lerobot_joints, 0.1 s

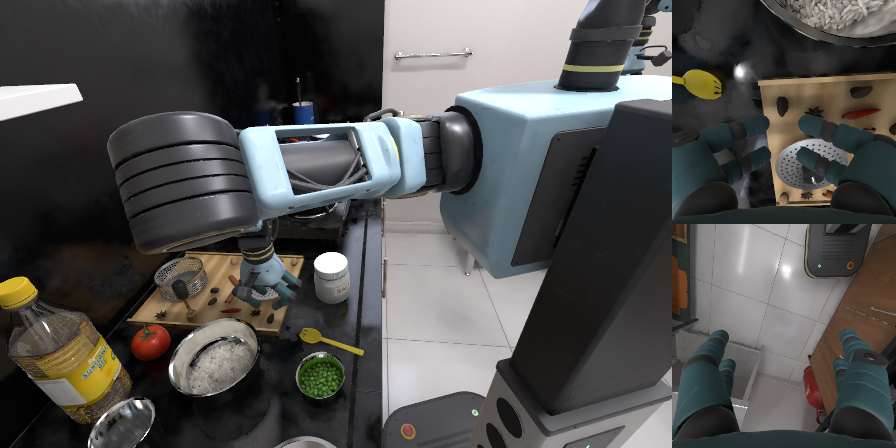R joints 24 126 -10 116 -53 91 105, 331 -402 337, 0 0 -100, 0 100 0, 112, tips 19 -66 131, 19 66 131, -19 66 131, -19 -66 131. L joints 65 126 -103 133 -102 56 75, 193 464 41, 0 0 -100, 39 92 0, 24, tips 19 20 109, 19 -20 109, -19 -20 109, -19 21 109. Torso joints 734. Base. Camera -300 404 535, 83 -16 -54, -22 -97 -5
{"right_j1.pos": 24.0, "right_j2.pos": 126.0, "right_j3.pos": -9.8, "right_j4.pos": 116.0, "right_j5.pos": -52.8, "right_j6.pos": 90.7, "right_j7.pos": 105.3, "right_grip.pos": 100, "right_thumb_x.pos": 18.6, "right_thumb_y.pos": -65.8, "right_thumb_z.pos": 131.2, "right_index_x.pos": 18.6, "right_index_y.pos": 65.7, "right_index_z.pos": 131.2, "right_middle_x.pos": -18.6, "right_middle_y.pos": 65.7, "right_middle_z.pos": 131.2, "right_ring_x.pos": -18.6, "right_ring_y.pos": -65.7, "right_ring_z.pos": 131.2, "left_j1.pos": 65.2, "left_j2.pos": 126.1, "left_j3.pos": -102.5, "left_j4.pos": 132.6, "left_j5.pos": -102.2, "left_j6.pos": 56.1, "left_j7.pos": 75.5, "left_grip.pos": 22, "left_thumb_x.pos": 18.6, "left_thumb_y.pos": 19.9, "left_thumb_z.pos": 109.3, "left_index_x.pos": 18.6, "left_index_y.pos": -20.5, "left_index_z.pos": 108.9, "left_middle_x.pos": -18.6, "left_middle_y.pos": -20.5, "left_middle_z.pos": 108.9, "left_ring_x.pos": -18.6, "left_ring_y.pos": 20.5, "left_ring_z.pos": 108.9, "t1.pos": 734.0, "forward.pos": 0.0, "left.pos": 0.0, "turn_left.pos": 0.0}

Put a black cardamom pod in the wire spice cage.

{"right_j1.pos": 23.9, "right_j2.pos": 126.0, "right_j3.pos": -9.8, "right_j4.pos": 116.0, "right_j5.pos": -52.8, "right_j6.pos": 90.7, "right_j7.pos": 105.3, "right_grip.pos": 100, "right_thumb_x.pos": 18.6, "right_thumb_y.pos": -65.8, "right_thumb_z.pos": 131.2, "right_index_x.pos": 18.6, "right_index_y.pos": 65.7, "right_index_z.pos": 131.2, "right_middle_x.pos": -18.6, "right_middle_y.pos": 65.7, "right_middle_z.pos": 131.2, "right_ring_x.pos": -18.6, "right_ring_y.pos": -65.7, "right_ring_z.pos": 131.2, "left_j1.pos": 64.6, "left_j2.pos": 123.5, "left_j3.pos": -105.2, "left_j4.pos": 130.9, "left_j5.pos": -104.6, "left_j6.pos": 53.3, "left_j7.pos": 77.3, "left_grip.pos": 22, "left_thumb_x.pos": 18.6, "left_thumb_y.pos": 19.9, "left_thumb_z.pos": 109.2, "left_index_x.pos": 18.6, "left_index_y.pos": -19.7, "left_index_z.pos": 108.3, "left_middle_x.pos": -18.6, "left_middle_y.pos": -19.7, "left_middle_z.pos": 108.3, "left_ring_x.pos": -18.6, "left_ring_y.pos": 19.8, "left_ring_z.pos": 108.2, "t1.pos": 734.0, "forward.pos": 0.0, "left.pos": 0.1, "turn_left.pos": 0.0}
